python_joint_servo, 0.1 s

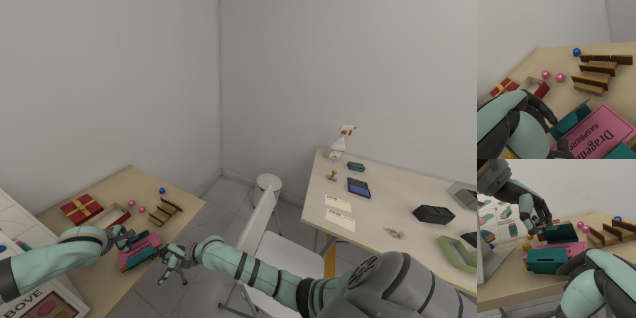R joints 12 15 -31 100 54 -41 51, 425 29 24, -7 85 -52, 100 8 0, 49, tips 12 -3 104, 13 81 106, 5 36 63. L joints 73 47 -83 101 60 -67 114, 524 84 72, -6 -24 -97, -99 -8 8, 13, tips 14 -21 91, 14 -57 92, 5 -37 63. Torso joints 272. Base. Camera 120 -48 617, 67 -47 -58, -54 -84 5
right.servo_j([0.211, 0.258, -0.545, 1.742, 0.936, -0.716, 0.881])
right.gripper.move(0.049)
right.move_thumb(0.012, -0.003, 0.104)
right.move_index(0.013, 0.081, 0.106)
right.move_middle(0.005, 0.036, 0.063)
left.servo_j([1.276, 0.817, -1.449, 1.762, 1.045, -1.177, 1.995])
left.gripper.move(0.013)
left.move_thumb(0.014, -0.021, 0.091)
left.move_index(0.014, -0.057, 0.092)
left.move_middle(0.005, -0.037, 0.063)
torso.move(0.272)
base.move(0.000, 0.000, 0.000)

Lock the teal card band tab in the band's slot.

right.servo_j([0.235, 0.255, -0.533, 1.720, 0.975, -0.714, 0.869])
left.servo_j([1.278, 0.829, -1.473, 1.818, 1.027, -1.200, 2.053])
left.move_index(0.014, -0.057, 0.091)
left.move_middle(0.004, -0.037, 0.063)
torso.move(0.271)
